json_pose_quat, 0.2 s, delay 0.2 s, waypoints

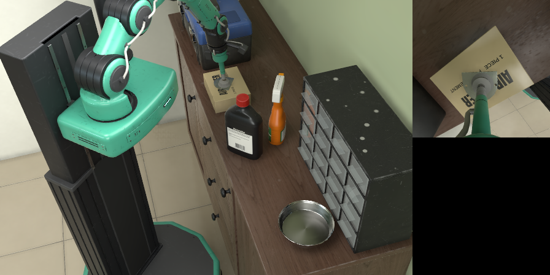R 79 521 49, 1 12 -99, 22 -97 -11, 0. Camera 833 -687 1185, -42 58 -70, 85 51 -8
{"arm": {"position": [0.079, 0.521, 0.049], "rotation": [0.059, -0.992, -0.110, -0.010], "gripper": 0.000}}

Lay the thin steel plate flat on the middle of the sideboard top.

{"arm": {"position": [0.081, 0.522, 0.053], "rotation": [0.054, -0.992, -0.110, -0.012]}}
